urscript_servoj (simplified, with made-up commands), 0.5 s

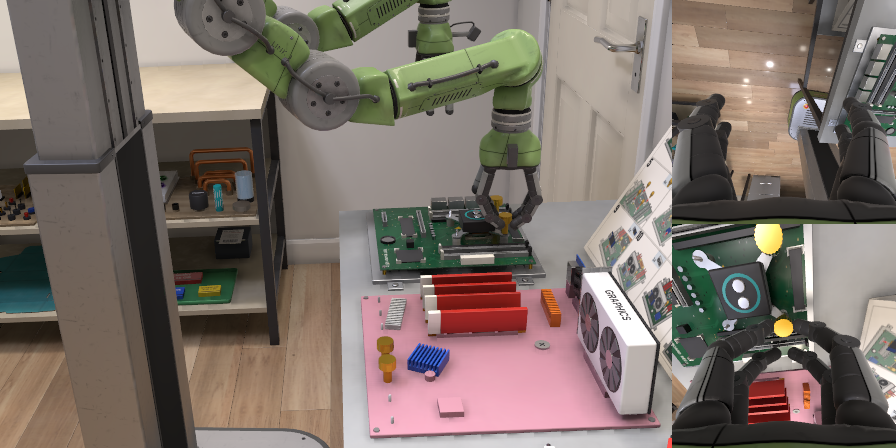R joints -24 23 12 63 138 121 165, 538 -1 67, 0 -1 -100, 100 -4 0, 18, tips 19 -17 147, 18 17 147, -18 12 145, -18 -11 145. L joints 24 -14 55 75 67 -156 140, 435 356 169, 0 0 -100, 13 -99 0, 126, tips 18 74 147, 18 -74 147, -18 -74 147, -18 74 147. Torso joints 788. Base. Camera 368 -1186 588, -8 91 -41, 100 7 -4
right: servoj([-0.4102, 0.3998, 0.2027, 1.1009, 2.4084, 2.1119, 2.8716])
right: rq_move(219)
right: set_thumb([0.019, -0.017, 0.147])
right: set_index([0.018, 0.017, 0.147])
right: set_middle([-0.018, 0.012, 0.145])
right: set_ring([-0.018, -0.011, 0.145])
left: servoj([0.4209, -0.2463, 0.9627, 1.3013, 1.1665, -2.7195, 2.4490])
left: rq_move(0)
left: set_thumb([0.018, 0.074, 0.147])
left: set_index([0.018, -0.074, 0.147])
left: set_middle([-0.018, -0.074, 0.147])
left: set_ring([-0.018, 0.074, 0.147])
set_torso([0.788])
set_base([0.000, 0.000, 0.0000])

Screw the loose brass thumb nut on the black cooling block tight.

right: servoj([-0.4125, 0.3994, 0.2045, 1.1005, 2.4036, 2.1139, 2.8685])
right: rq_move(209)
right: set_thumb([0.019, -0.020, 0.147])
right: set_index([0.018, 0.020, 0.147])
right: set_middle([-0.018, 0.015, 0.145])
right: set_ring([-0.018, -0.015, 0.145])
set_base([0.000, 0.000, -0.0001])
